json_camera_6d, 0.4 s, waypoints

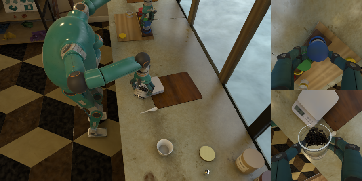R 36 -2 1096, 2 58 81, 92 31 -25, 62, tips 0 -43 145, 12 37 146, -12 36 146. L 87 -530 1552, 0 62 79, -73 54 -42, 48, tips 0 36 144, 12 -30 146, -12 -27 146. Base. Camera 983, 1 -63 -78
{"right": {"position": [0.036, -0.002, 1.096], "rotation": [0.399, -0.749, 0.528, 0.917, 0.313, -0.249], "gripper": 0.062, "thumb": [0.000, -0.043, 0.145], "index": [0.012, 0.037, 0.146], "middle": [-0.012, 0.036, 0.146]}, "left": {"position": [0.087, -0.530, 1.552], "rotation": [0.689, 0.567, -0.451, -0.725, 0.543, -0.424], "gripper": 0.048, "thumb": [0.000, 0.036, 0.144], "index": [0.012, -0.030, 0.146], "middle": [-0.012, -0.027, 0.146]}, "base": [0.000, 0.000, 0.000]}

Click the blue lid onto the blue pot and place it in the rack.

{"right": {"position": [0.035, -0.002, 1.096], "rotation": [0.399, -0.749, 0.528, 0.917, 0.313, -0.249], "gripper": 0.048, "thumb": [0.000, -0.004, 0.133], "index": [0.012, 0.004, 0.137], "middle": [-0.012, 0.004, 0.137]}, "left": {"position": [0.088, -0.523, 1.558], "rotation": [0.688, 0.565, -0.455, -0.726, 0.543, -0.422], "gripper": 0.033, "thumb": [0.000, -0.008, 0.125], "index": [0.012, 0.006, 0.132], "middle": [-0.012, 0.006, 0.132]}, "base": [0.000, 0.000, 0.000]}
